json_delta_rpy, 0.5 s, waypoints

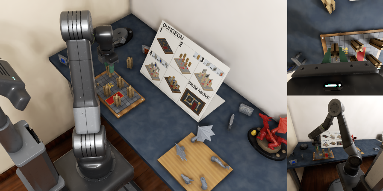R 402 341 81, 0 0 -100, -1 -100 0, 23. Base. Camera -191 -606 1271, 40 47 -79, 75 -66 -1

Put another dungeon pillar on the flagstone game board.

{"arm": {"position": {"x": 0.4, "y": -0.3, "z": -5.0}, "rotation": {"roll": -0.1, "pitch": 0.0, "yaw": 0.0}, "grip": 0.00}, "base": {"forward": 0.1, "left": -0.1, "turn_left": 0.0}}
